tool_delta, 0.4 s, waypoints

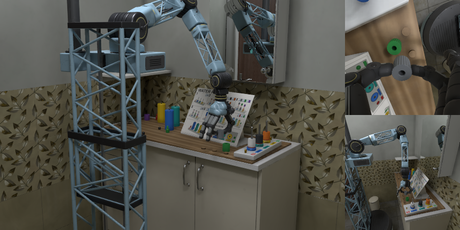R 244 534 2074, 0 100 0, -87 0 -49, 30, tips 0 -29 157, 30 95 176, 0 24 159, -30 95 176. Base. Camera 1493, 0 20 98, 100 0 0

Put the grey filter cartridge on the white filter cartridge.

R613432415499499497485t500505498i500500500m500490496r500500500
